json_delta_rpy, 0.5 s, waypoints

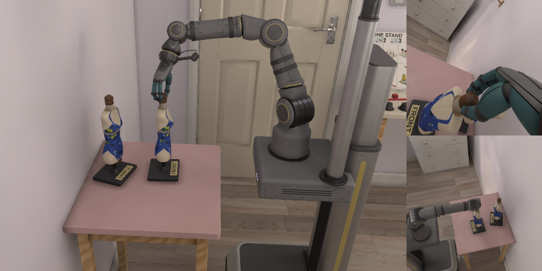R 503 12 1040, 0 0 -100, 49 87 0, 21, tips 11 20 104, 20 54 105, 5 55 105. Base. Camera 343 1286 1627, 1 -87 -50, -100 -3 3

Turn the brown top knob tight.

{"arm": {"position": {"x": 0.4, "y": -0.7, "z": -1.3}, "rotation": {"roll": 0.2, "pitch": -0.2, "yaw": -71.7}, "grip": 0.08, "thumb": {"thumb_x": 2.5, "thumb_y": 11.4, "thumb_z": -2.8}, "index": {"index_x": -1.0, "index_y": -5.8, "index_z": -1.7}, "middle": {"middle_x": -0.4, "middle_y": -3.9, "middle_z": -1.5}}}
